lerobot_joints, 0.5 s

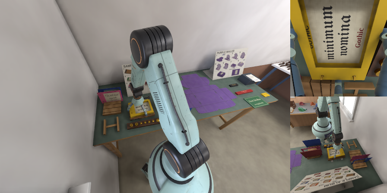R joints 15 32 120 3 22 -139, 394 -115 48, 1 -1 -100, -51 86 -1, 142, tips 0 -89 143, 77 44 142, -76 42 143. Torso joints 302. Base. Head -43 50. Camera 27 157 731, 47 -45 -76, -69 -73 0
{"j1.pos": 15.4, "j2.pos": 31.5, "j3.pos": 120.4, "j4.pos": 3.2, "j5.pos": 21.9, "j6.pos": -139.3, "grip.pos": 100, "thumb_x.pos": 0.0, "thumb_y.pos": -89.3, "thumb_z.pos": 142.5, "index_x.pos": 77.5, "index_y.pos": 43.6, "index_z.pos": 142.2, "middle_x.pos": -75.6, "middle_y.pos": 42.2, "middle_z.pos": 143.5, "t1.pos": 302.0, "forward.pos": 0.0, "left.pos": 0.0, "turn_left.pos": 0.0, "pan.pos": -43.4, "tilt.pos": 49.6}

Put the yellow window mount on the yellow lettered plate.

{"j1.pos": 15.3, "j2.pos": 33.2, "j3.pos": 120.4, "j4.pos": 3.0, "j5.pos": 19.8, "j6.pos": -139.0, "grip.pos": 100, "thumb_x.pos": 0.0, "thumb_y.pos": -84.3, "thumb_z.pos": 144.7, "index_x.pos": 72.7, "index_y.pos": 38.5, "index_z.pos": 145.0, "middle_x.pos": -73.8, "middle_y.pos": 40.4, "middle_z.pos": 144.6, "t1.pos": 302.0, "forward.pos": 0.0, "left.pos": 0.0, "turn_left.pos": 0.0, "pan.pos": -43.3, "tilt.pos": 49.5}
